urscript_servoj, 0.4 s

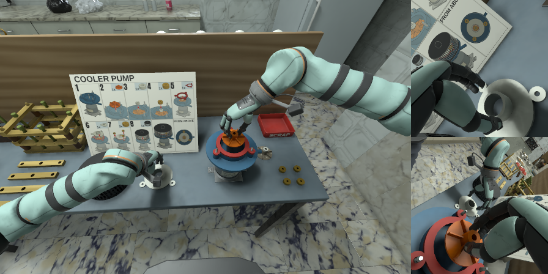R joints 79 60 -58 103 -89 79 117, 462 -99 204, -1 1 -100, -10 99 1, 13, tips 12 26 104, 20 52 105, 5 51 105. L joints 38 49 -44 127 57 -100 88, 442 151 47, 0 0 -100, -99 17 0, 51, tips 13 -8 105, 20 -71 105, 5 -71 105. Torso joints 230. Base. Head -2 41. Camera 150 -3 551, 65 -3 -76, -4 -100 1
servoj([1.3802, 1.0538, -1.0199, 1.7960, -1.5543, 1.3787, 2.0433]) # right
rq_move(212) # right
set_thumb([0.012, 0.026, 0.104]) # right
set_index([0.020, 0.052, 0.105]) # right
set_middle([0.005, 0.051, 0.105]) # right
servoj([0.6581, 0.8554, -0.7628, 2.2220, 0.9925, -1.7447, 1.5349]) # left
rq_move(95) # left
set_thumb([0.013, -0.008, 0.105]) # left
set_index([0.020, -0.071, 0.105]) # left
set_middle([0.005, -0.071, 0.105]) # left
set_torso([0.230])
set_base([0.000, 0.000, 0.0000])
set_head([-0.0410, 0.7168])

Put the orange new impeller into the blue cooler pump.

servoj([1.3574, 1.0452, -1.0283, 1.7878, -1.5561, 1.3650, 2.0326]) # right
rq_move(255) # right
set_thumb([0.014, 0.043, 0.098]) # right
set_index([0.018, 0.043, 0.102]) # right
set_middle([0.005, 0.044, 0.102]) # right
set_thumb([0.012, -0.007, 0.105]) # left
